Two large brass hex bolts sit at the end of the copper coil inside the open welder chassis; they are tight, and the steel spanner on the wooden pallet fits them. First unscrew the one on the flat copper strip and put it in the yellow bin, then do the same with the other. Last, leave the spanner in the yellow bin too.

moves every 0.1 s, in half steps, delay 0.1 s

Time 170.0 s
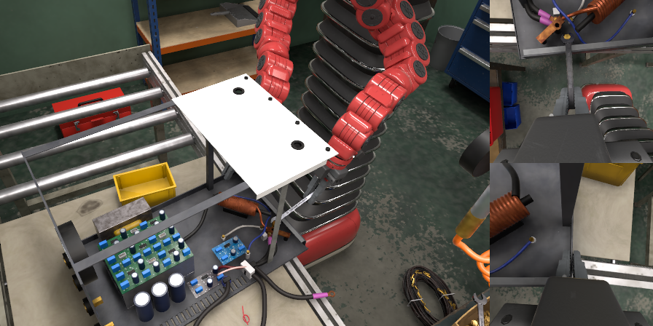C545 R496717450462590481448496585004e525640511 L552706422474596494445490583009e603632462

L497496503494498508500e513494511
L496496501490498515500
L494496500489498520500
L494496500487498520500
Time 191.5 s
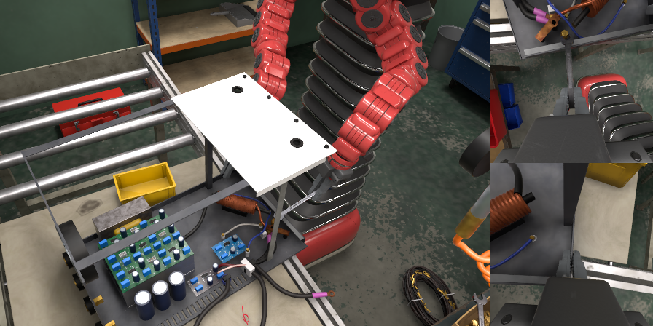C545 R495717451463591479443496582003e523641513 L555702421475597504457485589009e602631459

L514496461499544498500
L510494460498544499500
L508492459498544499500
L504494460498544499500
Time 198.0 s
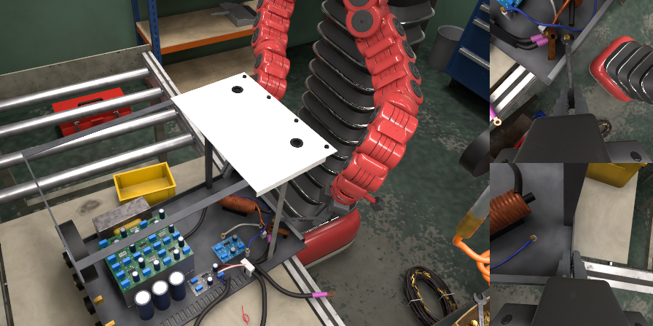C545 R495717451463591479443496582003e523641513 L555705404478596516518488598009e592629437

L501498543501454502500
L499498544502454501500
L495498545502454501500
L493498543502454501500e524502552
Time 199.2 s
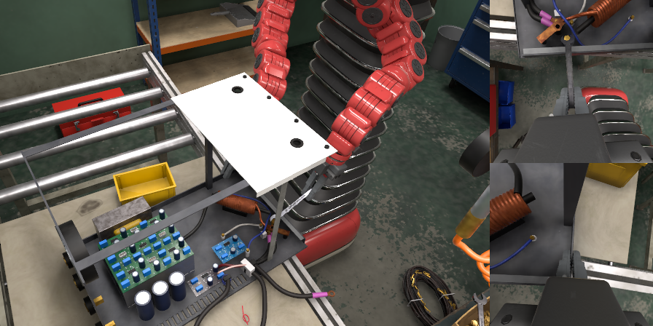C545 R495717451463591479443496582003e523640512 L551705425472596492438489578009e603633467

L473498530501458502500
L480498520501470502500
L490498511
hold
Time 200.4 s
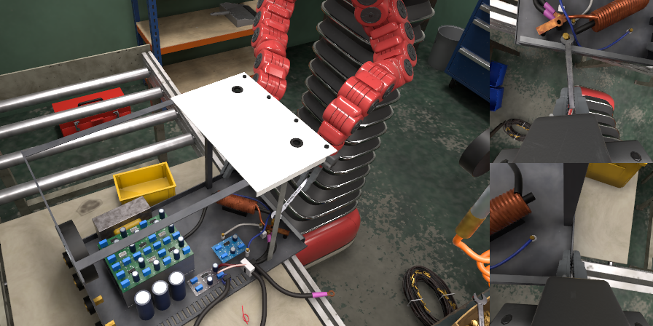C545 R495717451463591479443496582003e523641513 L549702429475597495427485567009e599635470

L527500468499544498500
L524496465498544499500
L522496465498544499500
L519496462498544501500
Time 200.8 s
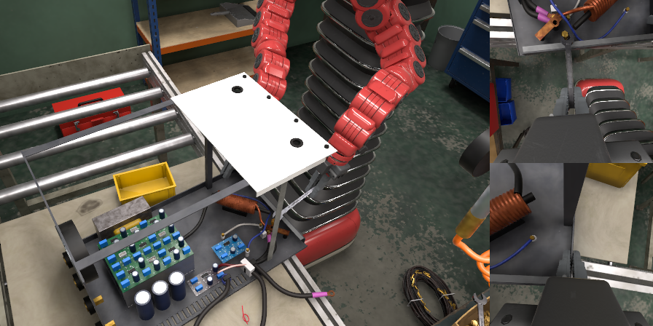C545 R495717451463591479443496582003e523641513 L554702424475597502448485584009e602632461

L514496461498544501500
L514496461499544498500
L510494460498544499500
L508494461498544499500
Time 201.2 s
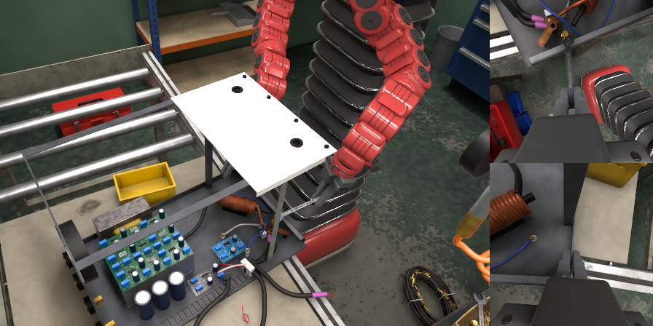C545 R495717451463591479443496582003e523641513 L557702417476597508473485595009e601630451

L504494462498544499500
L501494458498544499500
L497494457498544499500
L497496464499542498500
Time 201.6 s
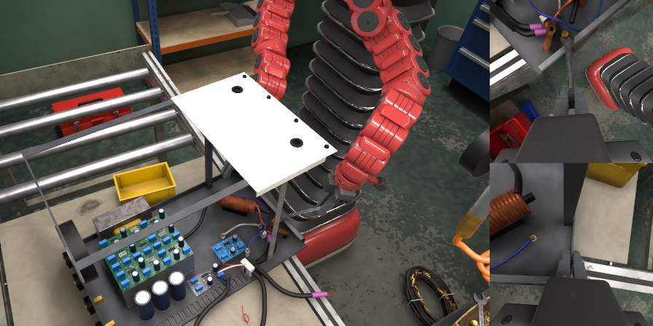C545 R495717451463590479443496582003e523641513 L558702409480597514500486599009e597628441

L495494474498530499500
hold
L498500501
L495502503
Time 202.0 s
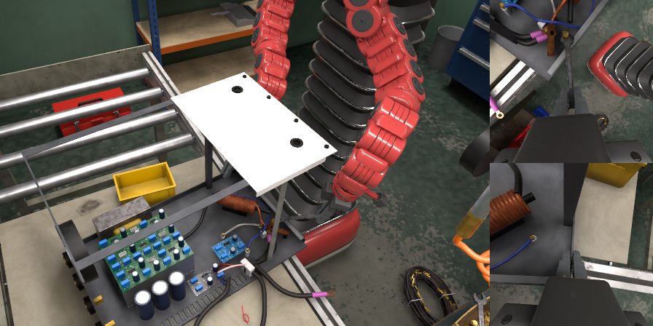C545 R495717451463590479443496582003e523641513 L557702404483597517520486597009e591626435

L490506503501500502500
L490506501501500504500
L492512502500500508500
L497514503499496513500
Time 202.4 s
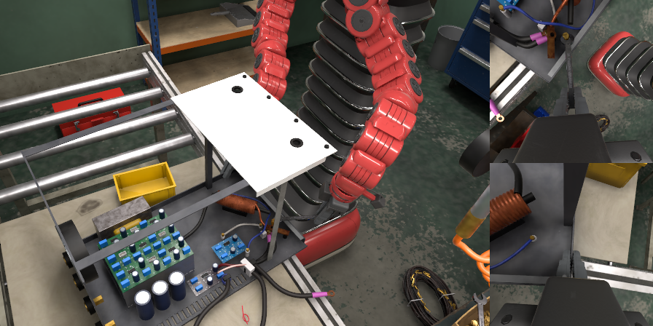C545 R495717451463590479443496582003e523641513 L556703404483597517520486597009e590627435

L502512516499482511500
L504506530498468507500
L504500540499458502500
L501498543501454502500
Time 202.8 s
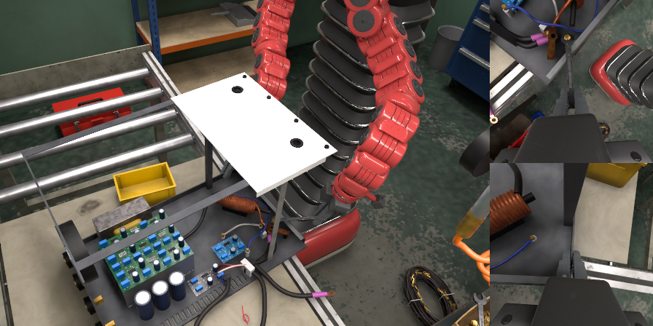C545 R495717451463591479443496582003e524640513 L555705406476596515512488599009e594629439

L497498544503454503500
L495498545503454503500
L493498543502454501500
L491498544502454501500
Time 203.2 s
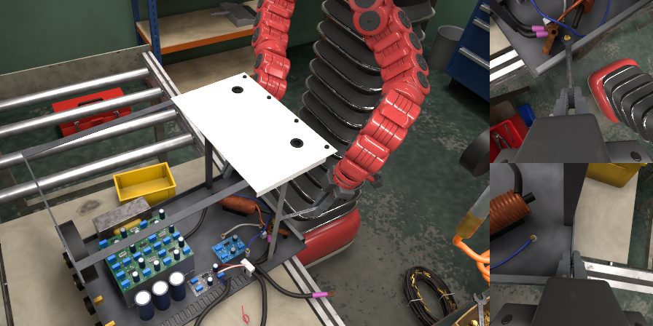C545 R495717451463591479443496582003e523640513 L556705413472596507484489598009e601631450

L488498540502454501500e513504550
L486498541502454501500e509504549
L482500540502454501500
L479498539502454501500
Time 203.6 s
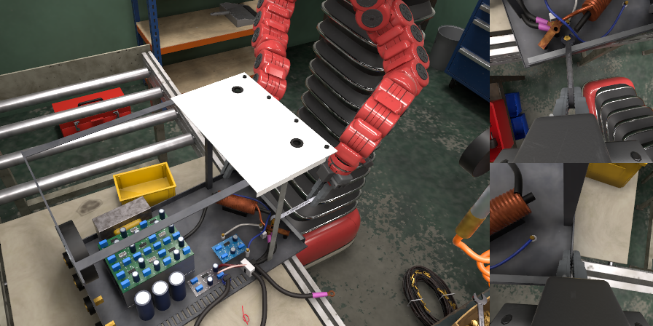C545 R495717451463591479443496582003e523640512 L553705420471596498456488589009e604632460

L477500537502454501500
L474498534502454501500
L471498532502454501500
L473498530501458502500
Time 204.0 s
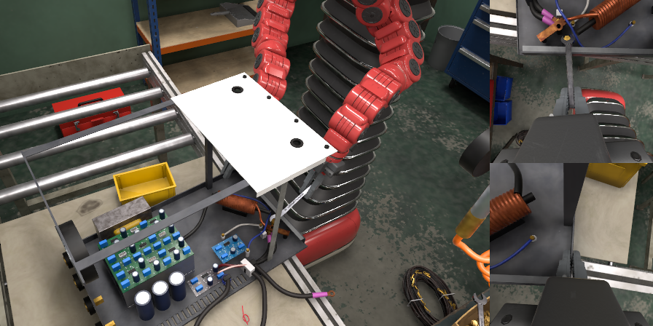C545 R495717451463591479443496582003e524640512 L550705426472596490432488573009e602634470

L480498520501470502500
hold
hold
hold
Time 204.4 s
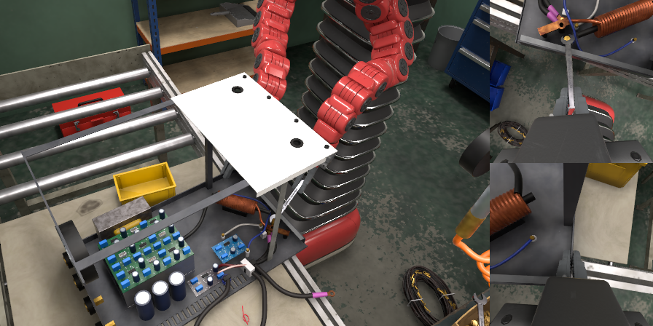C545 R495717451463591479443496582003e523640512 L546705430474595485419488558009e598637476

hold
L505486503507506496500
L513476503515514494500
L524474498513526494500
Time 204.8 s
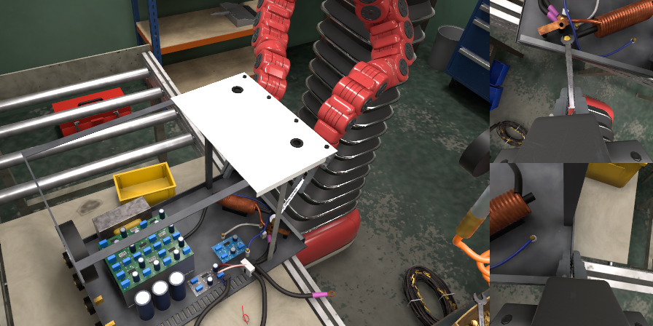C545 R495717451463591479443496582003e523640513 L546705430475596486420487558009e598637475

L530482490505536497500
L532492481502542499500
L530498473500544500500
L526500466499544498500
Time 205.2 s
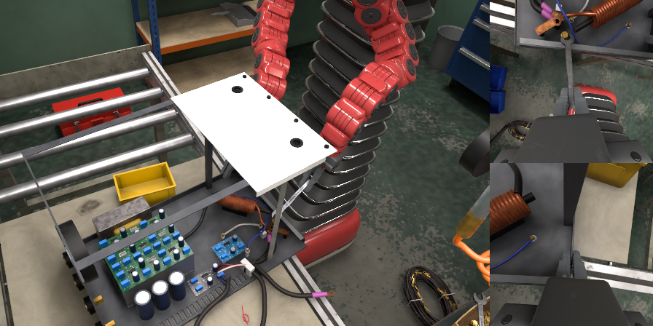C545 R495717451463591479443496582003e523640513 L550702429475597497432485572009e600634468

L524498465498544499500
L522498465498544499500
L519496464498544499500
L516494460498544499500
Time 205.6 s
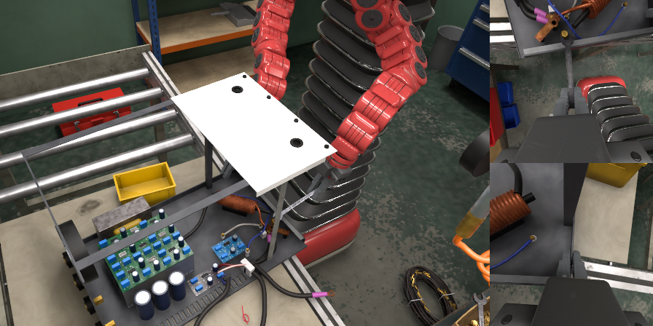C545 R495717451463591479443496582003e523641513 L555703422475597504454485588009e602631459

L514496461499544498500
L510494460499544498500
L508494459499544498500
L504494460498544499500
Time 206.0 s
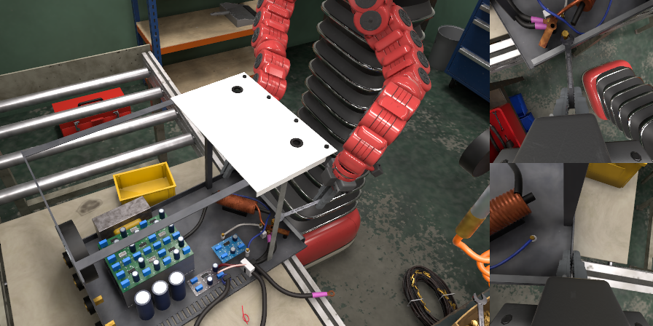C545 R495717451463590479443496582003e523641513 L557702415477597510480485597009e600629448

L501494458498544501500
L497494459498544501500
L497496464498542499500
L495494474498530499500
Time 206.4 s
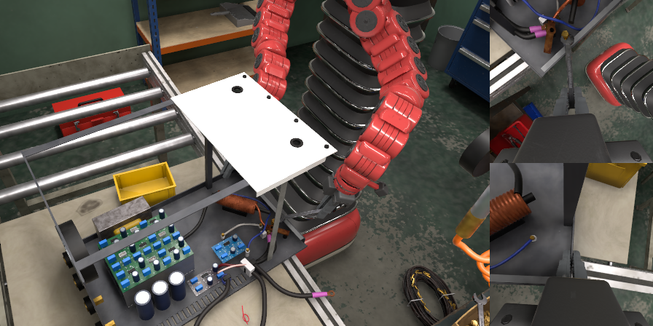C545 R495717451463590479443496582003e523641513 L558702407481597516507485599009e595627439

hold
L498498499
L494502502
L490506503501500502500
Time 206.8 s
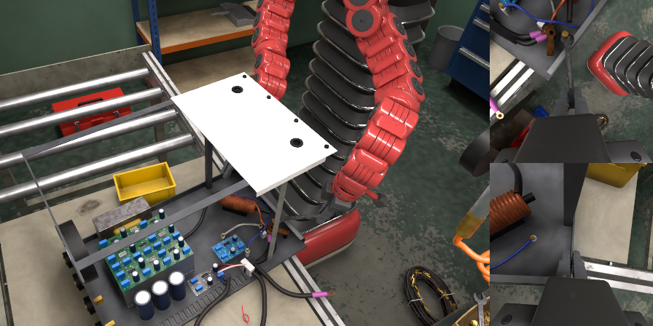C545 R495717451463590479443496582003e523641513 L557702404484597518520486597009e591626435

L490508503499500504500
L492512502498498509500
L497514505499496513500
L500512516499482511500
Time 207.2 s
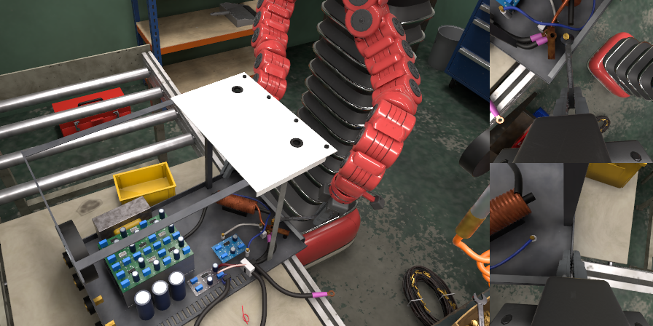C545 R495717451463590479443496582003e524641513 L555704404481597517520486597009e590627435

L504506530500468506500
L504500540499458502500
L503498543501454502500
L499498544502454501500
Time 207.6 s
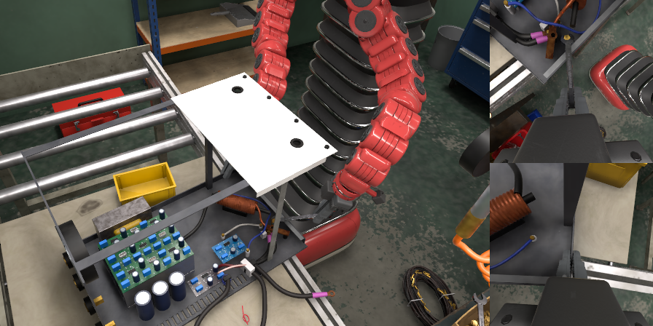C545 R495717450463591479443496582003e524640512 L556705407475596513505488599009e596630442

L495498545502454501500
L493498543502454501500
L491498544502454501500e520504553
L487498543502454501500
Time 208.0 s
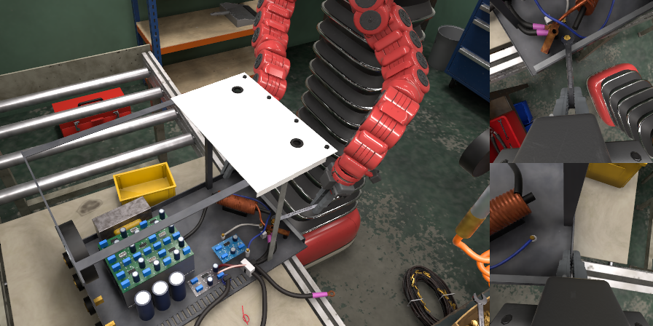C545 R495717450463591479443496582003e523640512 L555705415472596504477489597009e602632453

L484498541502454501500
L482498540502454501500
L481498538502454501500
L479500537502454501500
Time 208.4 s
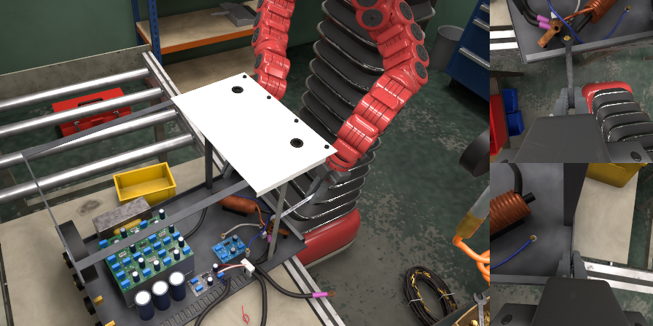C545 R495717451463591479443496582003e523640512 L553705422471596496450488586009e603632463

L476498533502454501500
L471498532502454501500
L473498530502458501500
L480498520501470502500
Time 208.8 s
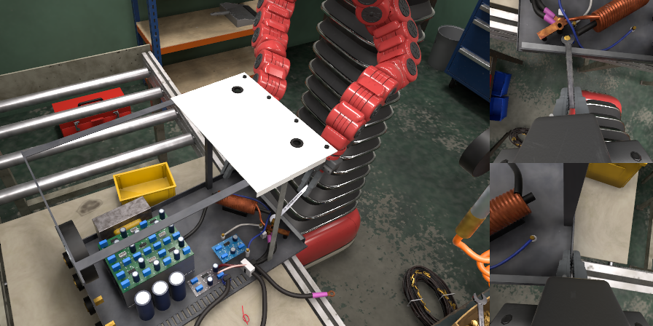C545 R495717451463591479443496582003e523640512 L548705428473596488427488568009e601635472

hold
hold
hold
hold
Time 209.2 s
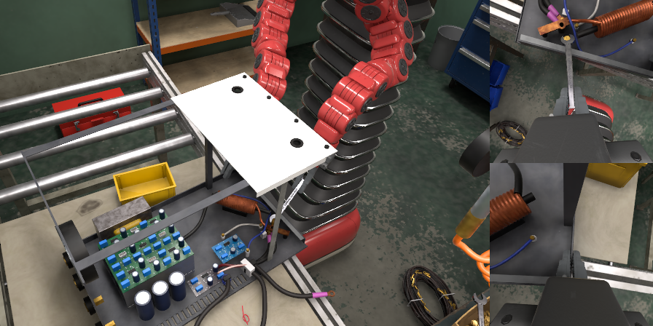C545 R495717451463591479443496582003e523640513 L546705430474595485419487557009e598637476

L505488503507506496500
L511478503513514493500
L522476498513526493500
L530482490505536497500
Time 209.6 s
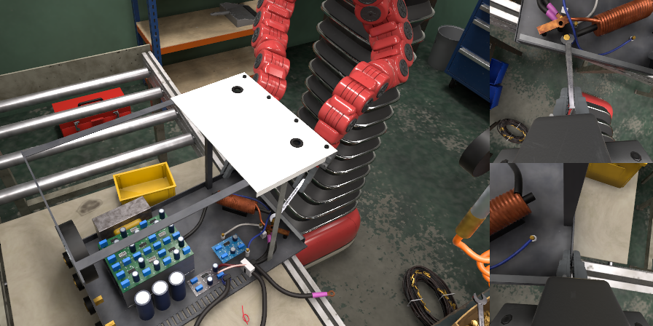C545 R495717451463591479443496582003e523641513 L546704430476596490421486560009e598637473

L532490479502542499500
L530496473500544500500
L527498468500544500500
L524496465498544499500
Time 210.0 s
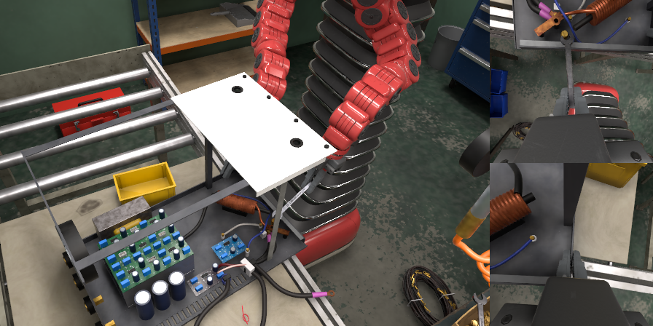C545 R495717451463591479443496582003e523641513 L552702427475597499437485576009e601633466

L522498465498544499500
L519496462498544499500
L514496461498544501500
L514496461499544498500
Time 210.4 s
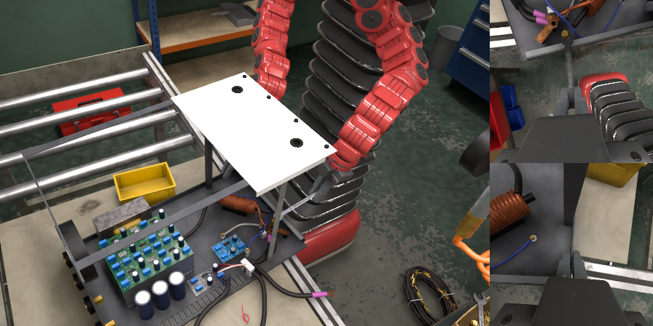C545 R495717451463591479443496582003e523641513 L555702420476597505460485591009e602631456

L510494460498544499500
L508494461498544499500
L504494462498544499500
L501494458498544499500
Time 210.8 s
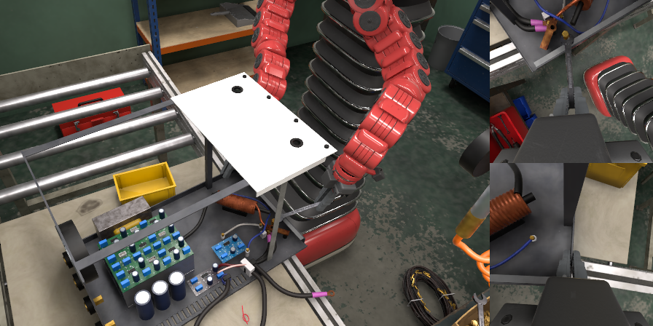C545 R495717451463590479443496582003e523641513 L557702413478597511487485598009e599629446

L497494457498544499500
L499496463499542498500
L497494474499528498500
L499496490500514500500
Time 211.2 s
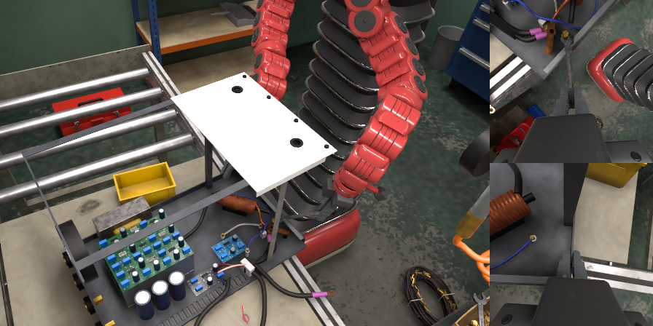C545 R495717451463590479443496582003e523641513 L557702405482597517513486598009e593627437

L496500499
L492502502
L490506503
L490508501499500504500
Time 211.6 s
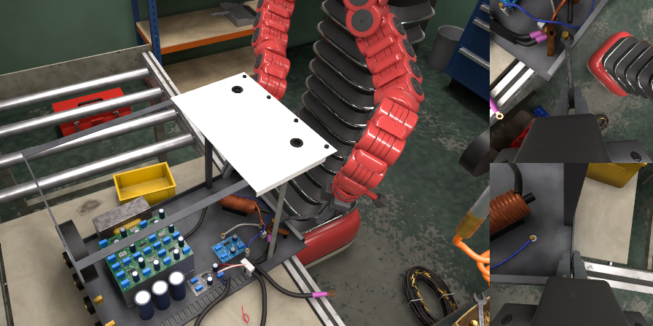C545 R495717451463590479443496582003e523641513 L557702404483597518520485597009e591626434

L494512502498500509500
L497514505497496513500
L500510516499482511500
L504504530500468506500
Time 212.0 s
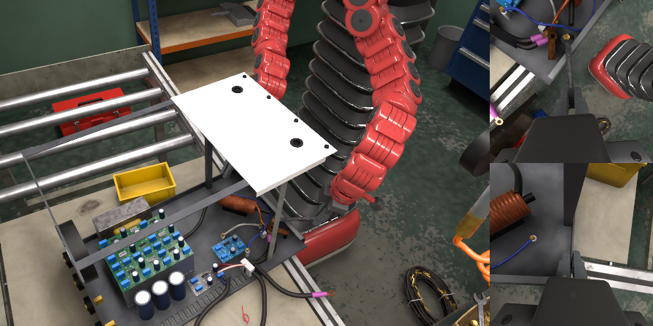C545 R495717451463590479443496582003e523641513 L555704404479596517520487597009e591628435

L504500540501458502500
L501498543501454502500
L497498544502454501500
L495498545502454501500
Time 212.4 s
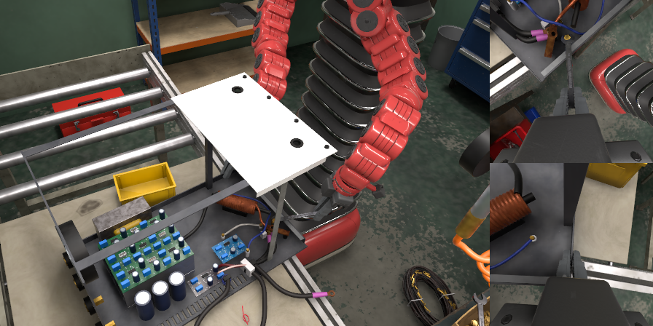C545 R495717451463591479443496582003e523640512 L556705409474596511498488599009e598630444

L493498543502454501500
L488500542501454502500e520504553
L486500541502454501500
L484500540502454501500
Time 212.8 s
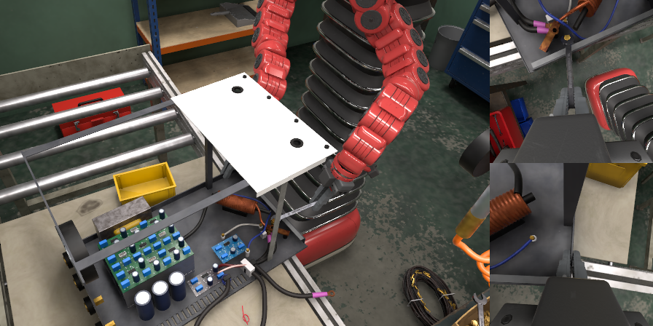C545 R495717451463591479443496582003e523640513 L555705417471596502470489595009e603632455

L481500538502454501500
L479500537502454501500
L476500535502454501500
L474498534502454501500
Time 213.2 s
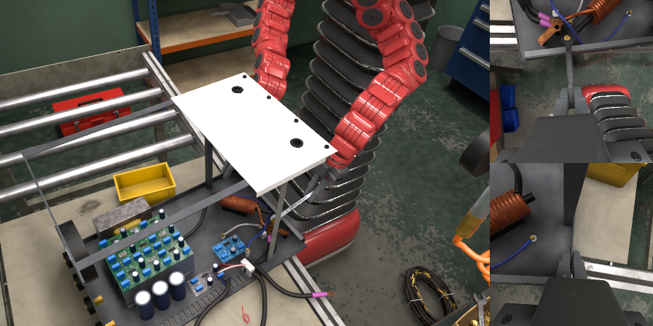C545 R495717451463591479443496582003e523641512 L552705424471596494444488582009e603633465

L471500530501454502500
L470500529501456502500
L480498518501470502500
hold
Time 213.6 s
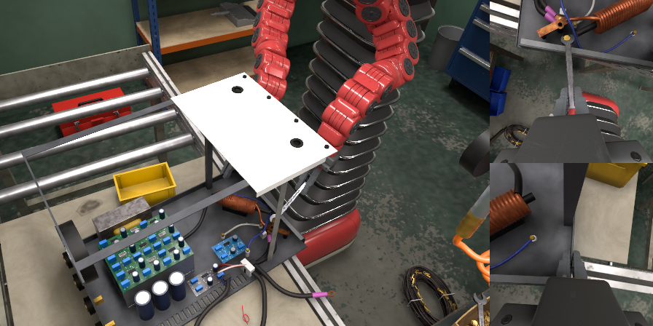C545 R495717451463591479443496582003e523641512 L547705429474596486423488562009e599636474

hold
L500500500
L500500500500500500500
hold
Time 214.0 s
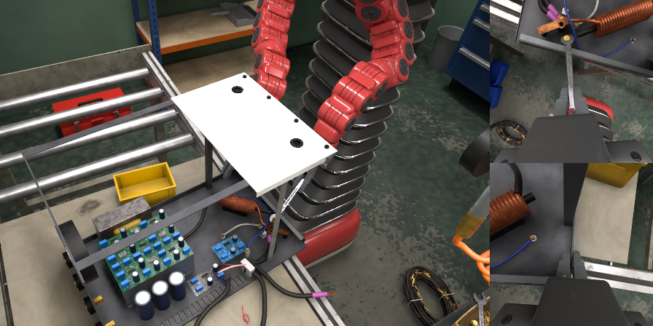C545 R495717451463591479443496582003e523641513 L546705430474595485419487557009e598637476

hold
L504490501507506496500
L512480499513514493500
L523478494511526493500
L532482487505536497500
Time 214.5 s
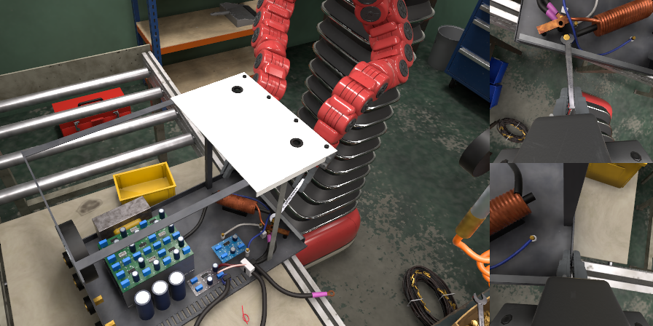C545 R495717451463590479443496582003e523641513 L546704430476596490420486559009e597637473

L534492481502542499500
L532498473500544500500
L528498466498544499500
L524496465498544499500
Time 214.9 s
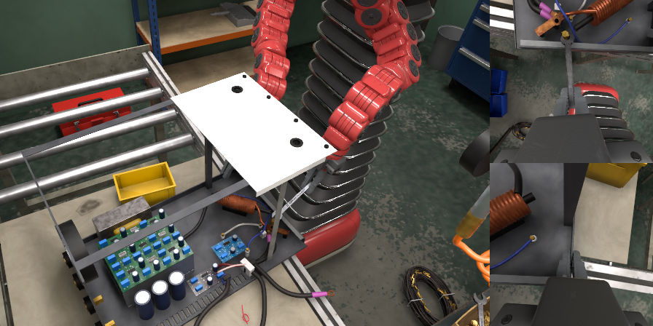C545 R495717451463590479443496582003e523641513 L552703427475597499437485576009e601633465

L522496465498544499500
L519496462498544499500
L514496461498544499500
L514498461499544498500
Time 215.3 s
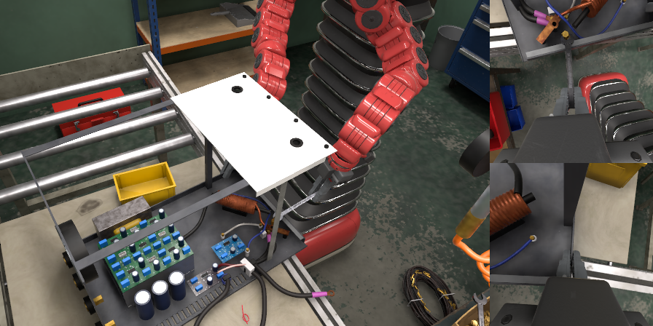C545 R495717451463590479443496582003e523641513 L555702420476597505460485591009e602631456

L512496460498544499500
L508494461498544499500
L504494460498544499500
L501494458498544499500
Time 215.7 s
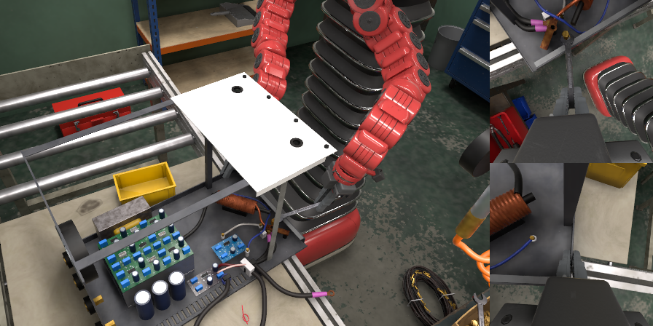C545 R495717451463590479443496582003e523641513 L558702412479597512490485598009e598628444

L497494457498544499500
L497496464498540499500
L497494474498528499500
hold
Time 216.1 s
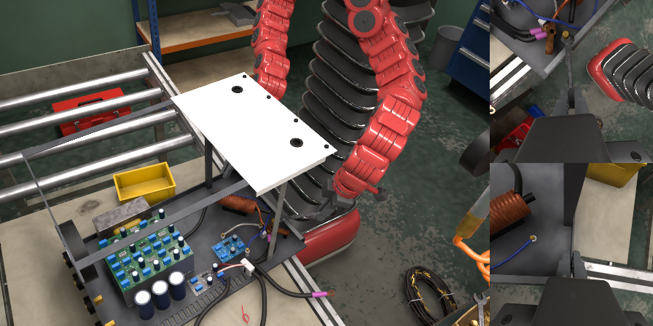C545 R495717451463590479443496582003e523641513 L557702405482597517514485598009e593627436

L498498499
L492502502
L490506503501500502500
L490508501499500504500
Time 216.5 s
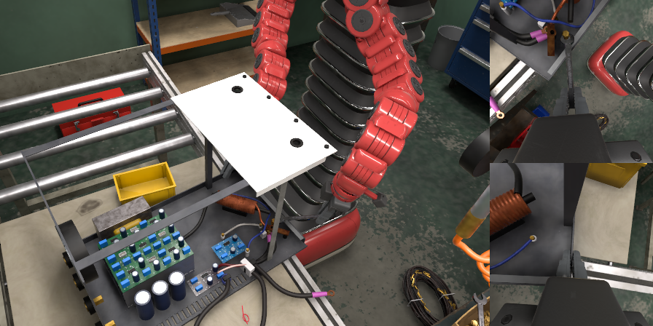C545 R495717451463590479443496582003e523641513 L557702404484597518519486597009e591626434

L492512502498500509500
L497514503497496513500
L500510516499482511500
L504506530500468506500
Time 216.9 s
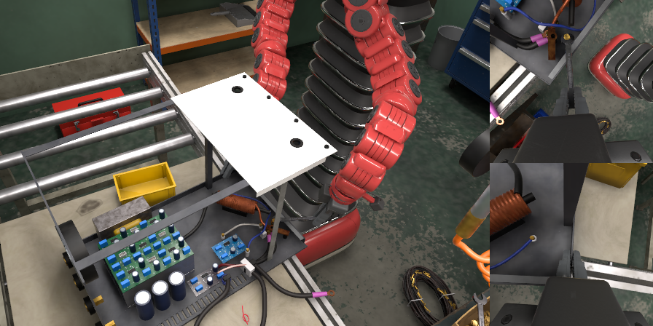C545 R495717451463590479443496582003e523641513 L555704404480596517520487597009e591628435

L504500540499456502500
L501498543501454502500
L497498544501454502500
L495498543502454501500
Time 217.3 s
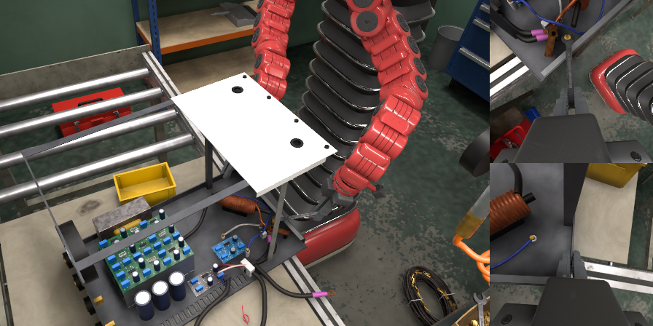C545 R495717450463591479443496582003e523641512 L556705409474596510498489599009e598630444

L490498542502452501500
L488500542503452503500e520504553
L486500541501452502500e514504552
L482500540501454502500
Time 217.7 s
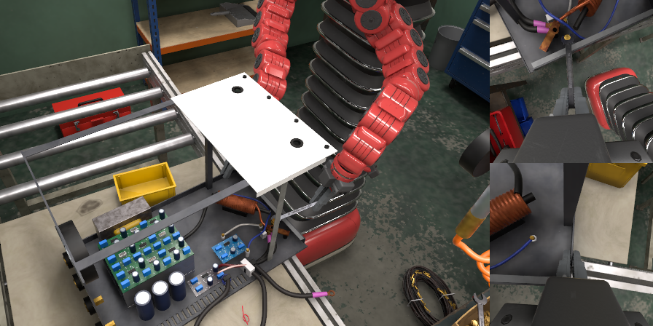C545 R495717451463591479443496582003e523640512 L555705417472596503470488595009e602632455

L479498539501454502500
L477498537502454501500
L474500536502452501500
L471498532502452501500
